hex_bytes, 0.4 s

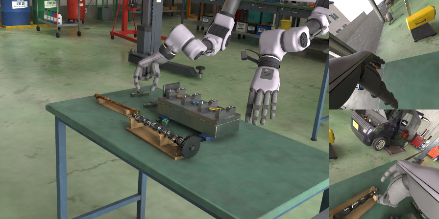R -43 433 1475, -6 98 -16, -94 0 34, 22, tips 15 20 124, 23 72 125, 5 43 74, -11 41 66, -27 38 59. L 289 400 1155, 0 100 0, 34 0 94, 96, tips 15 12 123, 26 -105 124, 5 -106 125, -16 -106 122, -40 -102 103. Base. Camera 609, 2 33 94, 100 -6 0

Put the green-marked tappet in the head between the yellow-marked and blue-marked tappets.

75C79C8A88C67FE37191080175180180F8B48028008008008008008008008008008008008008008008000008008008008008008008008008008008008008008008008028047FF
